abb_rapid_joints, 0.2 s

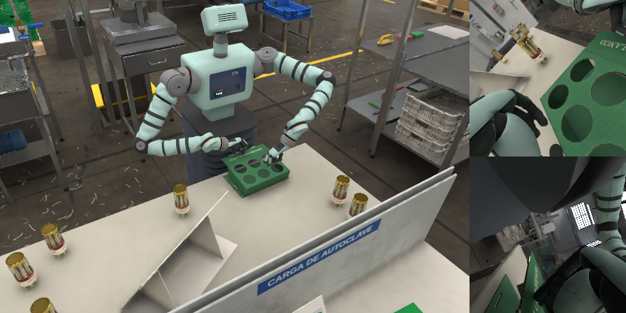R joints 10 44 -50 131 67 -35 -42, 257 -5 89, 32 51 -80, -12 86 50, 0, tips 17 37 67, 15 35 102, 5 37 63. L joints 78 48 -86 100 113 -44 -17, 429 34 119, -5 -1 -100, -7 100 -1, 17, tips 14 -19 91, 14 -60 91, 5 -37 63. Torso joints 291. Base. Camera 1389 -705 1088, -69 39 -61, 50 87 0
T_ROB_R: MoveAbsJ [9.9,43.9,-50.3,131.2,67.1,-34.5,-41.5], vmax, fine, tool0;
T_ROB_R: g_MoveTo 0.0;
T_ROB_R: Set_thumb [17.4,36.9,67.4];
T_ROB_R: Set_index [15.4,35.2,102.2];
T_ROB_R: Set_middle [5.1,36.9,62.5];
T_ROB_L: MoveAbsJ [78.1,48.3,-86.3,100.4,113.2,-43.6,-17.0], vmax, fine, tool0;
T_ROB_L: g_MoveTo 16.6;
T_ROB_L: Set_thumb [14.2,-18.9,90.7];
T_ROB_L: Set_index [14.0,-59.7,91.2];
T_ROB_L: Set_middle [5.5,-36.5,62.5];
Set_torso [291.1];
Set_base [0.0,0.0,0.0];

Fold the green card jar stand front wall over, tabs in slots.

T_ROB_R: MoveAbsJ [9.6,43.8,-50.8,130.7,67.0,-33.9,-42.4], vmax, fine, tool0;
T_ROB_R: Set_thumb [17.2,37.7,67.6];
T_ROB_R: Set_index [15.1,33.6,101.9];
T_ROB_R: Set_middle [5.1,36.9,62.4];
T_ROB_L: MoveAbsJ [77.4,40.9,-85.0,90.3,117.3,-47.1,-21.7], vmax, fine, tool0;
T_ROB_L: g_MoveTo 16.7;
T_ROB_L: Set_thumb [13.5,-18.1,89.9];
T_ROB_L: Set_index [14.0,-60.3,91.2];
T_ROB_L: Set_middle [5.5,-36.5,62.6];
